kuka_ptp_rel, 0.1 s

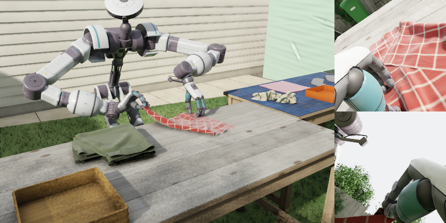R joints 80 61 -94 125 -83 -67 117, 646 -128 890, 95 26 -17, 12 21 97, 0, tips 20 51 153, 31 61 154, 6 62 155. L joints 107 47 -88 117 40 -81 84, 727 136 820, 0 0 -100, -99 -17 0, 41, tips 21 -26 153, 30 -88 155, 6 -87 154. Torso joints 364. Base. Camera 2004 -803 1383, -81 48 -33, 52 86 -2

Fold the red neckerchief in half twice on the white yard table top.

L: GRIP(33.8)
L: SET_thumb({thumb_x 0.0, thumb_y -1.0, thumb_z 0.0})
L: SET_index({index_x 0.0, index_y 1.1, index_z 0.0})
L: SET_middle({middle_x 0.0, middle_y 1.1, middle_z 0.0})
